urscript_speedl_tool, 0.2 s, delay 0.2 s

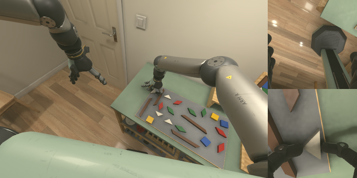R 157 707 472, -1 100 0, -75 0 66, 28, tips 0 -24 129, 23 100 131, 0 21 131, -23 100 131. L -219 411 342, 0 100 0, 99 0 -17, 126, tips 0 76 145, 23 -74 147, 0 -74 147, -23 -74 147. Base. Camera 731, 0 82 58, 100 0 0

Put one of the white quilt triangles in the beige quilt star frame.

speedl(in_tool([0.000, 0.000, 0.000, 0.00, 0.00, 0.00]), a=5) # right
rq_move(240) # right
set_thumb([0.000, -0.010, -0.004]) # right
set_index([0.000, 0.000, 0.000]) # right
set_middle([0.000, 0.000, 0.000]) # right
set_ring([0.000, 0.000, 0.000]) # right
speedl(in_tool([0.000, 0.000, 0.000, 0.00, 0.00, 0.00]), a=5) # left
rq_move(0) # left
set_thumb([0.000, 0.000, 0.000]) # left
set_index([0.000, 0.000, 0.000]) # left
set_middle([0.000, 0.000, 0.000]) # left
set_ring([0.000, 0.000, 0.000]) # left
set_base([0.000, 0.000, 0.00])
